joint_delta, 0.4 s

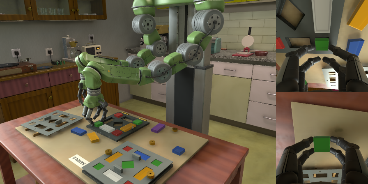R joints 24 -30 79 57 50 -134 -72, 421 -350 46, 0 0 -100, -14 99 0, 41, tips 18 -28 146, 18 28 146, -18 28 146, -18 -28 146. L joints -32 32 21 48 53 -122 -107, 537 -142 40, -6 -19 -98, 100 -4 -5, 35, tips 19 24 146, 18 -26 146, -18 -11 142, -18 10 142. Torso joints 666. Base. Camera 1101 660 480, -71 -64 -30, -66 75 -3

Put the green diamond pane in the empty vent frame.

R387471557487525469767485t500511497i500484496m500484496r500517495 L504495537507540438542510t500507501i500497500m500482505r500519505 T499 B500500500
